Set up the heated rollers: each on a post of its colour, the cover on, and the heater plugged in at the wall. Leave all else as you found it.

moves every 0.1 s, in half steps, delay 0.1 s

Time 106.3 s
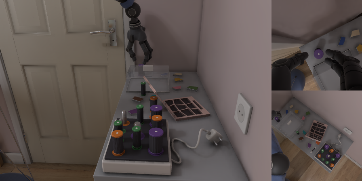C524 R503588546511598515581500441053t500462677i515537678m485537678e436476441

hold
hold
R502516497t500502500i500499500m500498500
R508536496t500505499i500496499m500496499
R507542497t500502500i500498500m500498500
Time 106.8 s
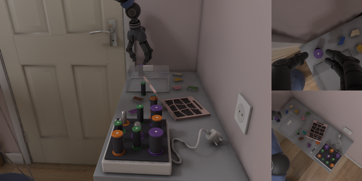C524 R504590545511598515581500441052t500462677i515537678m485537678e437479441

R501532498t500505499i500495499m500496499
R496516499t500502500i500499500m500499500
Rt500505499i500496499m500496499
R498496499t500499500i500500501m500500501
Rt500503500i500497500m500497500
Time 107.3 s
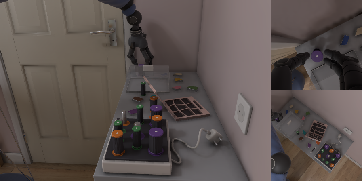C524 R504596545511598515581500441042t500468676i515532677m485532678e438482442

Rt500503501i500496501m500496501
Ri500495500m500495500
R497498501t500504500i500495500m500495500
Rt500505500i500495500m500494500
Rt500505500i500495500m500495500
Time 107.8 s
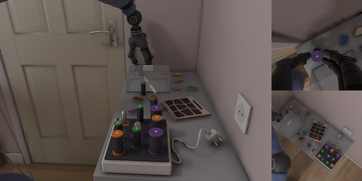C524 R504596545511598515581500441033t500472677i515527678m485527678e438482442

Rt500500499i500499500m500495500
Rt500502499i500498499m500498499
Rt500507498i500495498m500496498
Rt500511497i500494498m500495498
Rt500508498i500495499m500496499
